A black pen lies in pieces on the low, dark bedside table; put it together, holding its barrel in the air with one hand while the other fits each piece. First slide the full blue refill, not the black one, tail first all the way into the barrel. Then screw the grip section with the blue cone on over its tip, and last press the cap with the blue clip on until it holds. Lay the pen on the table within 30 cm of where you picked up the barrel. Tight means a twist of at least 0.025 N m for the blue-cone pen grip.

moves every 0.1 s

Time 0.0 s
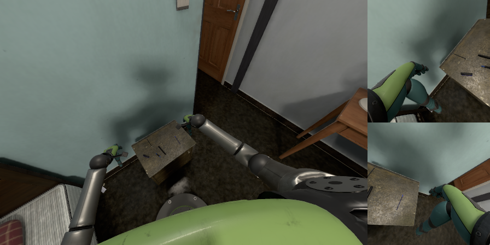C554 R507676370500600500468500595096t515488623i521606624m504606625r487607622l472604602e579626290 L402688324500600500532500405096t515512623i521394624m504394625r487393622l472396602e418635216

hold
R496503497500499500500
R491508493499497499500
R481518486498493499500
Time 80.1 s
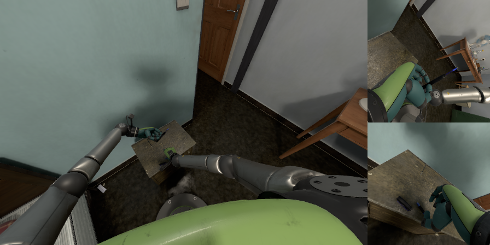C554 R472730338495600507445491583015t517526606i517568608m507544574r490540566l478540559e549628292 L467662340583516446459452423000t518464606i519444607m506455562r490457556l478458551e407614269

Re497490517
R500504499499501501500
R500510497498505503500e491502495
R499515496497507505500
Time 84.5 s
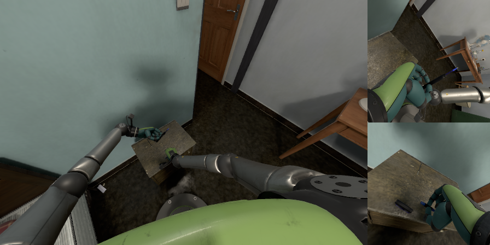C554 R473730339488599506455489589000t518536605i519553608m507545563r490543556l478542551e547628292 L467662340583516446459452423000t518464606i519444607m506455562r490457556l478458551e407614269

R509465505511498502500e539497509
R513451508517497504500e549494508
R516443510521496505500e550492505
R517442510522495505500e546491502
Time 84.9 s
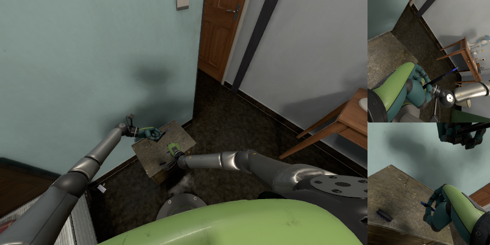C554 R478708343482593530452464580000t518536605i519553608m507545563r490543556l478542551e566626296 L467662340583516446459452423000t518464606i519444607m506455562r490457556l478458551e407614269

R517442511523495505500e541490501 L497498498498500502500
R517442511523496505500e536488502 L495496496496500504500
R517442511523496505500e533486503 L492492494493499508500
R517443511523496505500e530485503 L490489493490498512500
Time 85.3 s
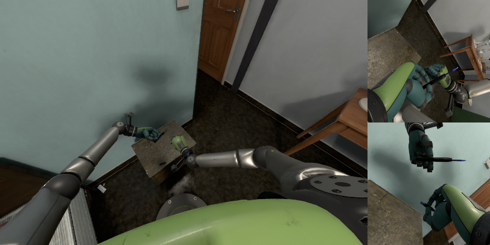C554 R485682349473576558450437560000t518536605i519553608m507545563r490543556l478542551e583620297 L464659338582519445465441427000t518464606i519444607m506455562r490457556l478458551e403612267

R517443511523495505500e528484504 L492489492487497516500e474481498
R517444512523495505500e526483505 L496491492485497519500t501492497i501507496
R517443513524496505500e523482506 L500493495485497518500t501491496i502508495
R515446511523496505500e520482506 L504496497488497514500t501490495i502509494
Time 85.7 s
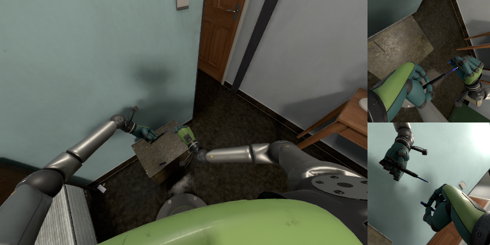C554 R491659354465554576452419535000t518536605i519553608m507545563r490543556l478542551e595613299 L463656335578527444484422439000t518464606i519444607m506455562r490457556l478458551e394604268

R509456507519496504500e513486505 L506499499491498510500t501491496i502508495
R502468503514497503500 L505500500495499506500t501494497i501506496
R496483499508498502500 L503501501498500502500
R493495497
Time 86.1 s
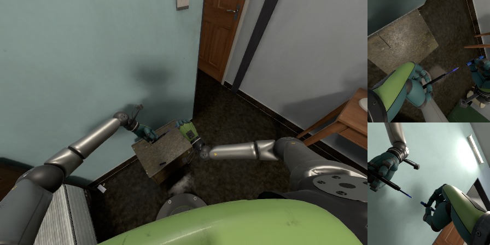C554 R492644356459535584455412514000t518536605i519553608m507545563r490543556l478542551e598609300 L465656335577530443493416446000t518464606i519444607m506455562r490457556l478458551e395601271

L500500500
R498501499 L500499500500500500500
hold
hold
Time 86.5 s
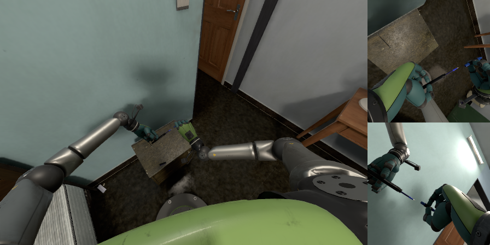C554 R491644355459535584455412514000t518536605i519553608m507545563r490543556l478542551e597609300 L465656335577530443493416446000t518464606i519444607m506455562r490457556l478458551e395601271

R498501500499496499500
R495502501499492497500
R494503502499491496500
R495503501498491496500
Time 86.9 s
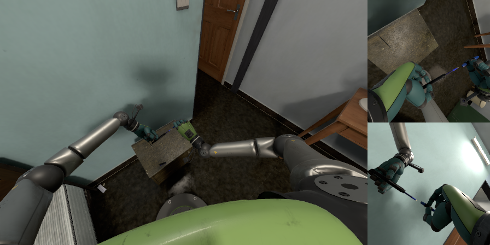C554 R489645355451538579450414511000t518536605i519553608m507545563r490543556l478542551e598607302 L465656335577530443493416446000t518464606i519444607m506455562r490457556l478458551e395601271

R497501500498494498500t501514492i502489493
hold
R500500500
hold
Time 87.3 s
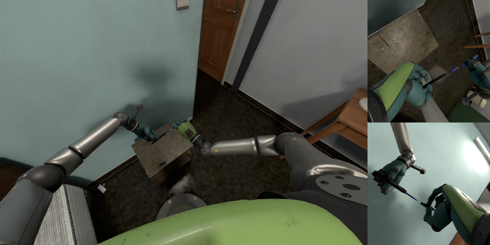C554 R489646355449540576449415510000t516536605i520553608m507545563r490543556l478542551e599605304 L465656335577530443493416446000t518464606i519444607m506455562r490457556l478458551e395601271

R500500500t502509495i500493496m500501499l500501499
R497501499501502501500t502506497i499496498
R495502498501504503500i500496498
R493503496500504503500t502506496
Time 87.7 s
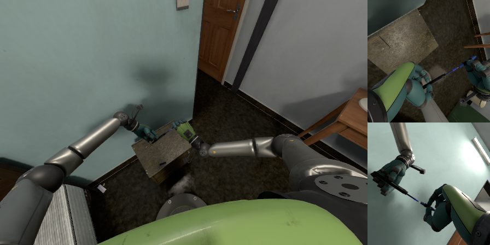C554 R488646355450538578451414511000t517536605i519554608m507546562r490543555l478542550e597607303 L465656335577530443493416446000t518464606i519444607m506455562r490457556l478458551e395601271

R491504494500503501500
R487505492
R485505491
R486505491
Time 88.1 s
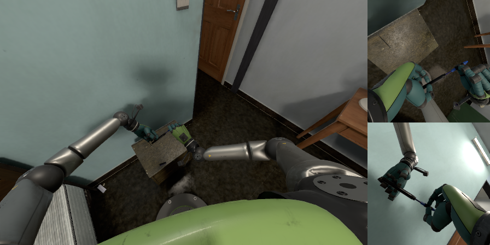C554 R482648351452537579452413512000t517536605i519554608m507546562r490543555l478543550e592612302 L465656335577530443493416446000t518464606i519444607m506455562r490457556l478458551e395601271

R489504493
R493503496
hold
hold
hold
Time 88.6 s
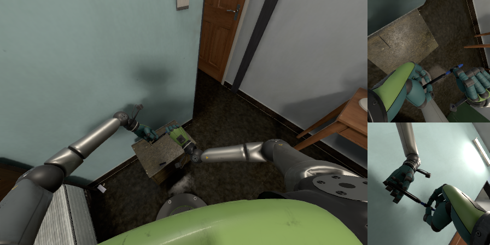C554 R479649350452537579452413512000t517536605i519554608m507546562r490543555l478543550e590614301 L465656335577530443493416446000t518464606i519444607m506455562r490457556l478458551e395601271

R500500499
R500500498
hold
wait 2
R499501499
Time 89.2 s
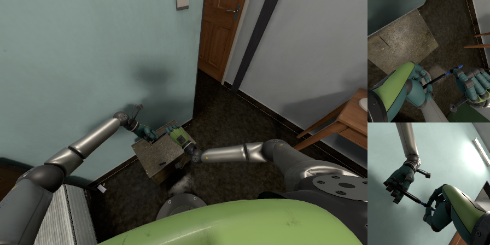C554 R479649349452537579452413512000t517536605i519554608m507546562r490543555l478543550e590614301 L465656335577530443493416446000t518464606i519444607m506455562r490457556l478458551e395601271

R498501498
Re498499503
hold
R500500500
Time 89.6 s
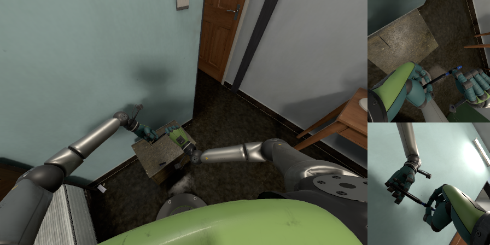C554 R479650349452537579452413512000t517536605i519554608m507546562r490543555l478543550e589614302 L465656335577530443493416446000t518464606i519444607m506455562r490457556l478458551e395601271

hold
hold
R502499502
R503499502
R502499502
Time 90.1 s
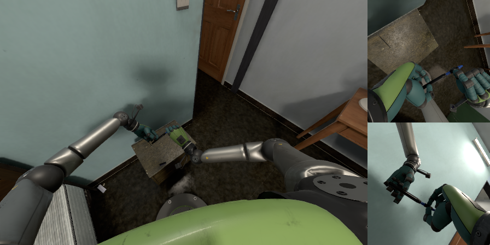C554 R479649349452538579452413512000t518536605i519554608m507546562r490543555l478543550e590613302 L465656335577530443493416446000t518464606i519444607m506455562r490457556l478458551e395601271

hold
hold
hold
R498501498
R496502497
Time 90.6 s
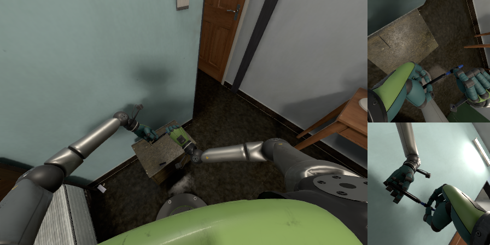C554 R479649349452537579452413512000t518536605i519554608m507546562r490543555l478543550e590613302 L465656335577530443493416446000t518464606i519444607m506455562r490457556l478458551e395601271

hold
hold
hold
R498501498
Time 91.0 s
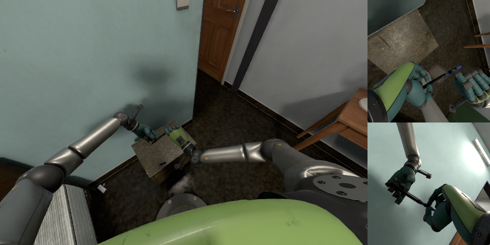C554 R478650348452537579452413512000t518536605i519554608m507546562r490543555l478543550e589614301 L465656335577530443493416446000t518464606i519444607m506455562r490457556l478458551e395601271

R496502497
R497501498
hold
L500500500
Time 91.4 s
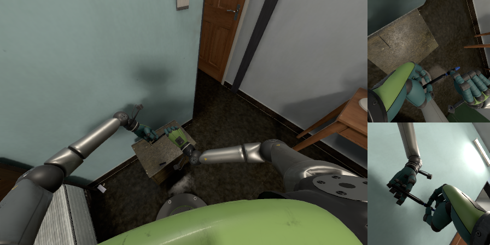C554 R477650348452537579452413512000t518536605i519554609m507546562r490543555l478543550e588614301 L465656335577530443493416446000t518464606i519444607m506455562r490457556l478458551e395601271

hold
R500500500498500500500 L500500500500499501500
R500501501490500499500 L500500500504496506500
R501502501481500497500 L499499499510492511500
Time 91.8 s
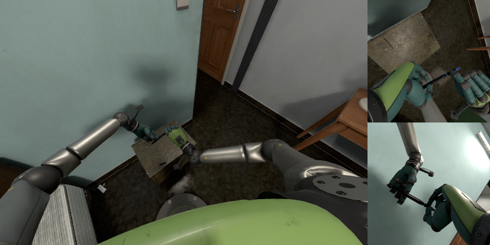C554 R477651348452543577451414517000t518536605i519554609m507546562r490543555l478543550e589614301 L465656335577534446497417444000t518464606i519444607m506455562r490457556l478458551e393601270

R501501501474501495500e512490504 L499497498515489514500
R500501501470502494500t501507496i501494497m500499501l500499501e509486510 L500498498519488515500
R500501502469502494500t501509495i501493496e505481516 L500498499521489516500
R501502501468502494500t501510494i501492495e502477522 L500498498521490516500t500493497
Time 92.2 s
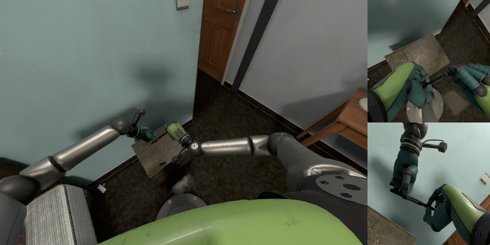C554 R478653348460578548446437556000t518536605i519554608m507545563r490544556l478542551e593608305 L464657335571566475528441424000t518464606i519444607m506455562r490457556l478458551e384597263

R501503501467502495500t502511494i502490495e499473526 L500497499521491516500t500492496i501508496
R500503501466503496500t502512493i502489494e495469528 L501498498522492515500t500493497i501506497
R500504501466503496500t502514492i502488493e493467528 L500499499523492515500t500494497
R501504501467503495500e490466527 L500499499524493515500t501493496i502507495
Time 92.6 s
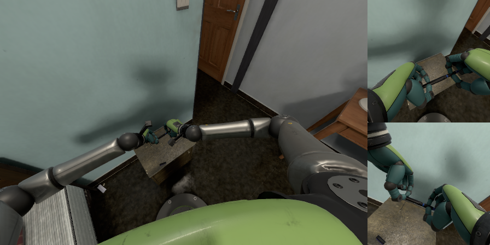C554 R478655347466593512445470578000t518536605i520554609m507545563r490544556l478542551e591596317 L464657336557582504546472416000t518463606i519444608m506455562r490457556l478458551e383600257

R500502501470504491500e484465528 L501498499524495515500t501492496i502508495
R499500500473504487500i501487491e476466527 L501499499524496515500t501490495i502510494
R499500500475504485500e472470524 L501499499525496517500t501489494i501511493
R499501500476504485500 L502500498524496518500t501487493i500513491
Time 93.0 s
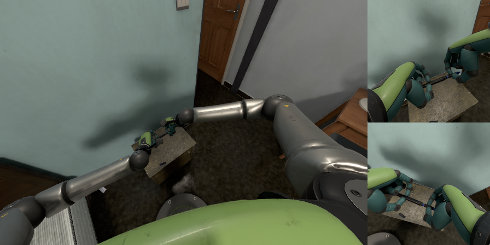C554 R479655346481595474450513585000t517536605i519554609m507545563r490544556l478542551e582582328 L463656336536585539553515417000t518463607i521443608m506455562r490457556l478458551e388610251

R499501501475504484500 L502500498524496519500i500513491
R499501501475504484500 L501501498523495520500t502486492i502514491
R499501501475504485500 L502501498523494520500
R500501501475504485500 L502501498523494520500e524517500
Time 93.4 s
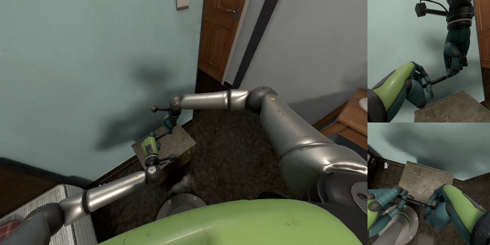C554 R479655345501578438465558573000t517536605i519554609m507545563r490544556l478542551e568577333 L463655337505570571547561437000t517463607i519443608m506455562r490457556l478458551e397619247

R500502500475504485500 L501501499523493519500e523514504
R499502500476504485500i502488493 L501501499523493519500e525513505
R499502499479503487500 L501501498520493517500e524512505
R500501499483503489500 L501500499516494513500
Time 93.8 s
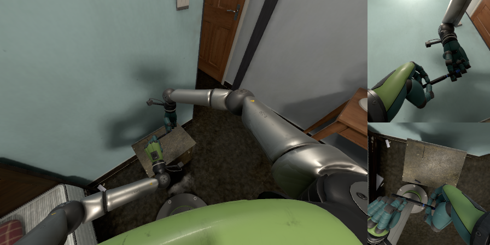C554 R479654344510552415483585550000t517536605i520554609m507545563r490544556l478542551e551580333 L463655336481543588532588464000t518463607i519444608m506455562r490457556l478458551e407625249

R500500500491502494500 L502500500509496507500
R500501500
R500501499500500500500t502512492i501489493
Rt503513491 L500499500500500500500
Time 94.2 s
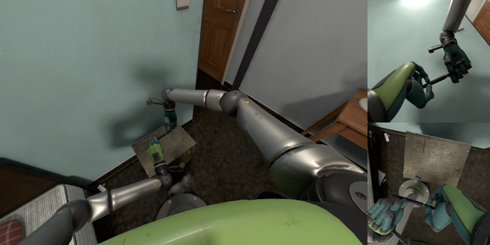C554 R480654344511547413486588546000t517536605i520554609m507545563r490544556l478542551e546581332 L463654337478537590529591470000t517463607i519444608m506455562r490457556l478458551e411626250

Rt502511494i501490494
Rt501504498i500496498
Rt500499500i500501500 L500500501
Rt500499500
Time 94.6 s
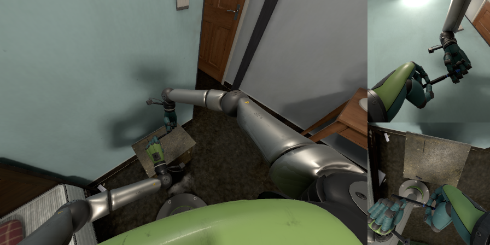C554 R479654344511547413486588546000t517535605i519555609m507545563r490544556l478542551e546581332 L463654337478537590529591470000t517463606i519444608m506455562r490457556l478458551e410626250

Rt500498500i500502500
Rt500497500i500502500
Rt500494502i500507500m500500502r500499501l500499501
Rt500488502i499512499m500499506r500499502l500500503
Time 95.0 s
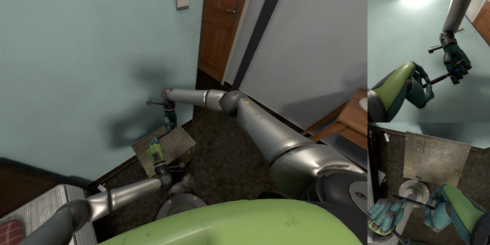C554 R479654344511547413486588546004t517532606i519558609m507545563r490543556l478541551e546581332 L463654337478537590529591470000t518463606i519444608m506455562r490457556l478458551e410626250

Ri498510499r500498506l501499503 Lt501490495i502510493
Rt500496500m499500506r500499504l501499506 Lt501494497i501507495
Rt500502499m499500506r500498506
Rr500499505l500500503
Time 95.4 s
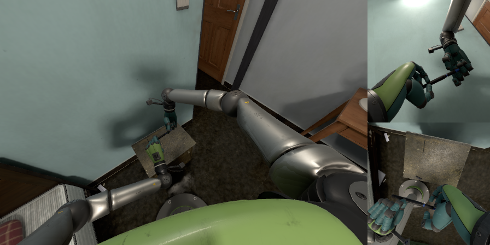C554 R479654344511547413486588546016t517524607i517568608m506544571r490541561l478540557e546581332 L463654337478537590529591470000t518463606i519444608m506455562r490457556l478458551e410626250

R500500501501500501500l500500502 L500500500499501499500
R500498502508500504500 L499500501493503494500
R500496503515499508500m500500501r500500501 L498500501487505488500
R501494502521499512500l501499501 L498499501481506483500
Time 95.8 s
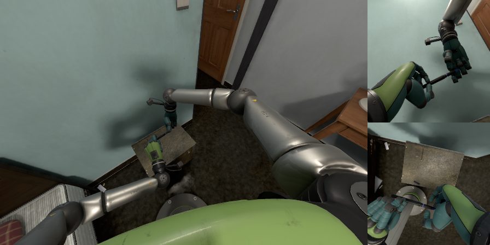C554 R479654345507561421479578559015t517526606i517568608m506544574r490540565l478540559e552580333 L463655337488552585538581456000t518463606i519444608m506455562r490457556l478458551e407625248

R502493501526499515500e546486502 L498499501477507480500e473486496
R502493500528498515500 L499499501475508479500e472482499
R501493499527498515500 L498500502475508479500t501492496i502509494e474482500
R502495497527497516500 L498500502475507478500t501490495i502510493e476480502
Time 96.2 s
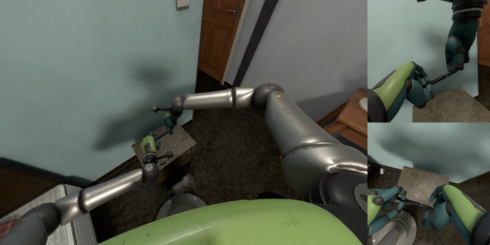C554 R480652346492588453462540583014t517526606i517568608m506544574r490540566l479539560e572574333 L463656337518578560552544427000t518463606i519444608m506455562r490457556l478458551e395618247

R503497495526497515500 L499500501475506479500t501489495i502511493e477479505
R502498495526497516500 L498500502474505481500t502488494i503512492e480477510
R502499496527496516500 L498501502473505483500t502486493i503514491e482475515
R502500497529495514500 L499501501472505484500i501514490e486474519
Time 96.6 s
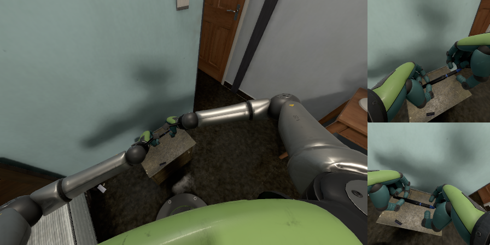C554 R480651346472595490453495588015t517526606i517568608m506544574r490540566l479539560e586580327 L464656336545586524551497414000t517463607i518444608m506455562r490457556l478458551e386608251

R501501497531495512500e523543469 L499501501472505486500
R501502496531496511500e522552460 L498501502472506488500
R503502497530498511500e518552455 L499501502473506489500
R503503498529499510500 L499502502473506489500
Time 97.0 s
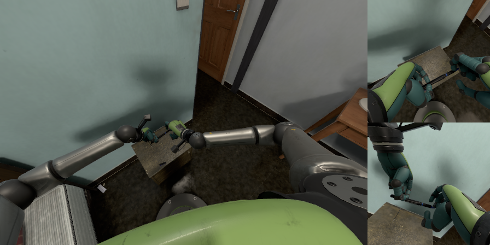C554 R480651345456585529452450572015t517526606i517568608m506544574r490540566l479539560e595600311 L464656335561578486540454420000t518463607i519444608m506455562r490457556l478458551e383598260

R503504499528500509500 L499502501475506489500
R502504499527500510500 L500501501476507489500
R502505499527501510500 L500501500476507489500t502488493i503512491
R502506498526501510500 L501502501477507488500t501490494i502511492
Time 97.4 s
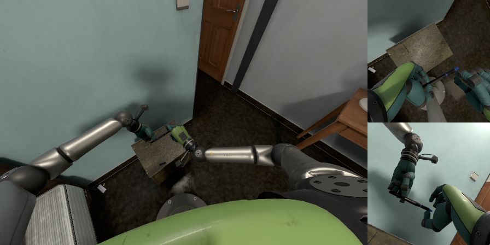C554 R480651345445560558461420545015t517526606i517568608m506544574r490540566l479539560e596613296 L464656334570555454522423440000t518463607i519444608m506455562r490457556l478458551e388596269

R502505498524502509500 L501502501479507489500t501491495i502510493
R501504498522502508500 L501501500482507491500t500495497i500507495
R499502499514502505500 L501500500490505495500t501495497
R499500500 L500500500497502499500
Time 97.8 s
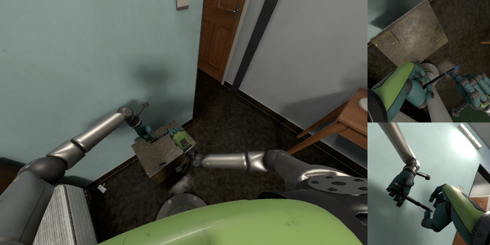C554 R480652345442538572470408524015t517526606i517568608m506544574r490540566l479539560e591619292 L465655334570536439508411456000t518464607i519444608m506455562r490457556l478458551e396598276

hold
R501500501500500500500 L500501500500500500500
L500500500
hold
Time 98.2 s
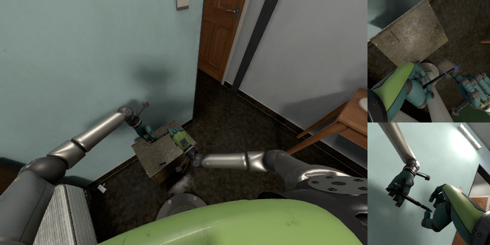C554 R480652345442538572470408524015t517526606i517568608m506544574r490540566l479539560e591619293 L465655334570536439508411456000t518464606i519444607m506455562r490457556l478458551e396598276

R499501501t500503500i500497499
R495503506t501505500i501494499
R492505510
R494504507i500495500
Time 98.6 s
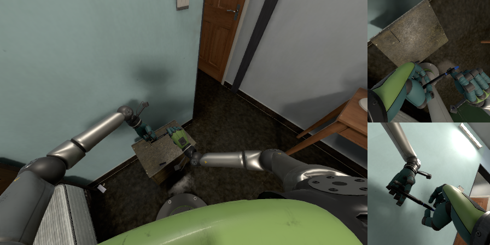C554 R478653348442537572470408524008t518530606i518563607m506544574r490540566l479539560e588620294 L464655334570536439508411456000t518464606i519444607m506455562r490457556l478458551e396598276

Ri500496500
Rt500501500i500496500
Rt500502500i501495500
Rt500504500i501495500
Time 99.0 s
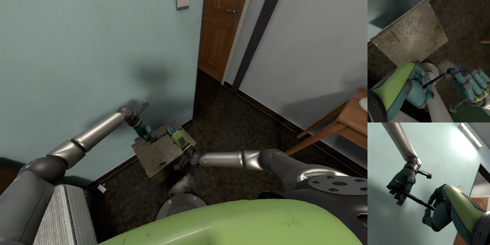C554 R478653348442538572470408524003t518532606i519558608m506544574r490540566l479539560e588620294 L464655334570536439508411456000t518464606i519444607m506455562r490457556l478458551e396598276

Rt500504500i501495500
Rt500504500i500495500
R500500500499500499500t500499500i499500500 L500500500501499501500
R500499501492498496500t500504497i500496497m500500499r500500499l500500499 L500500500507497504500
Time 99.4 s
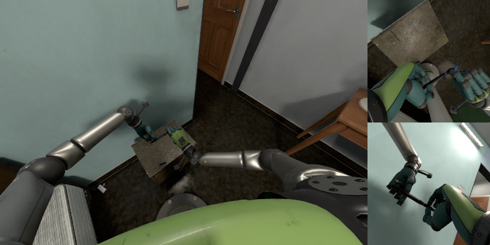C554 R478654348442540571469409526000t518534607i519555608m506544574r490540566l479539559e588620294 L464655334570539440510412454000t518464606i519444608m506455562r490457556l478458551e396598276

R500499501484497493500t501509494i502491493m500500497r500500497l500500497 L499500499513495507500
R501498501479497491500t502513493i503488492l501500497e516488505 L499499499518494509500
R500498501477498490500t501511494m500500497r500500497e514485510 L500498499521493511500
R499497501476498490500t501512494i503487493m500500497r500500497l501501498e509482517 L500498499522493511500t501493497
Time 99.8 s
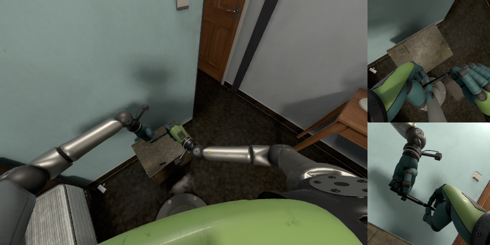C554 R478654348446564555458423548000t518536605i519554607m506544571r490540563l479539557e594615296 L464656334568560458525427436000t518464606i519444607m506455562r490457556l478458551e388596269

R499497500475499490500m500500497l501500498e504473529 L500499499522493510500t501492497i502508495
R499498500474500490500t501513493m500500497r500500497l500500498e500467537 L500500499522494510500t500493497i501507495
R500500500473500490500i503488492m500500497r500500497l500500498e495464537 L500500499523494510500
R500501500472501490500e491462537 L500499498525494510500
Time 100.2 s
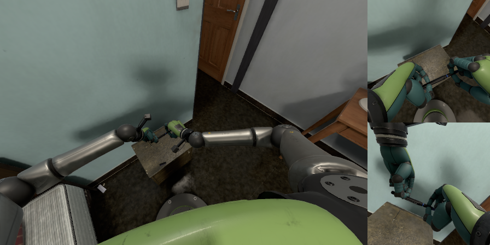C554 R478654347459589520447459574000t518536606i519554608m506544567r490540559l479540554e594602310 L464656335559581493543462418000t518463607i519444608m506455562r490457556l478458551e383597262

R500500500471502490500m500500497r500501498l500501498 L500499499525494510500t501492496i502509494
R500500501471503489500 L500500499525494511500t501491496i502510494
R500500501473504486500 L501500499526495513500t501489495i502511493
R499500501475504485500m500501498r499501498l500501499 L500500499525496515500t501488494i503512492
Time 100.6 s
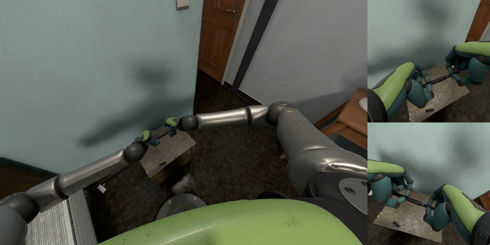C554 R479654346476596484448501585000t518536606i519553608m506544564r490541558l479540552e587586324 L463656336542586529552503415000t518463607i522444608m506455562r490457556l478458551e385605253

R499500501475504485500 L501500499524496517500t501486492i502514490e515522490
R499501501475504485500 L502500499524496519500t501486493e518520494
R500501501475504485500r500502499l500501499 L501500499524495520500t502487493e519520495
R499501500475504485500 L501501499524495520500e521519496
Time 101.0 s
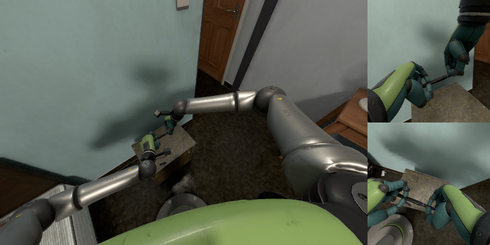C554 R479655345493589455457538582000t518536606i519554608m506545563r490542556l478541551e574576332 L463656336520580557551541425000t518463606i519444608m506455562r490457556l478458551e392614249

R499501501475504485500 L501501499524495520500e522518498
R499501501475504485500 L501501499523494519500e523516501
R499501500475504485500 L501501499523493519500e525515503
R499501500477504486500 L502501499522494518500e525513505
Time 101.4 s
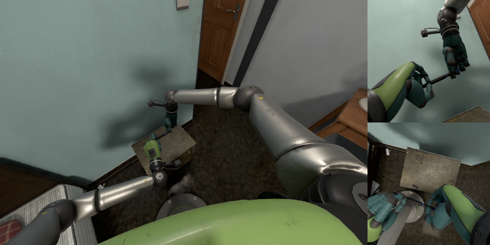C554 R480654344507565425474574562000t517536606i519554608m506545563r490543556l478542551e558577334 L462655337492557582540577450000t518463607i519444608m506455562r490457556l478458551e402622250

R499501500481503489500 L502501499518494516500
R499500500486502492500 L502501499513495511500
L501501500506498506500
hold
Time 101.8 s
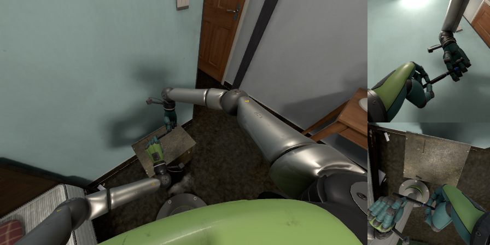C554 R480653344511547412486588545000t517536606i519554608m506545563r490543556l478542551e546580332 L462655337478537590527591469000t518463607i519444608m506455562r490457556l478458551e409625251

L500500501500500500500
hold
hold
R500500500t501507496i502493495 L501500500
